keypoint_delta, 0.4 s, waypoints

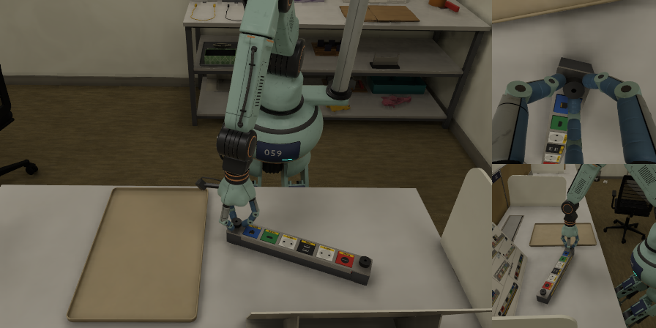R -12 792 767, 0 100 -1, 61 1 79, 26, tips 0 -20 147, 18 11 147, -18 11 147. Base. Camera 855, 1 62 79, 100 -2 0

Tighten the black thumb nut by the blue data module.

R500500500514500513487500487t500510496i488492494m513493494 B500500500
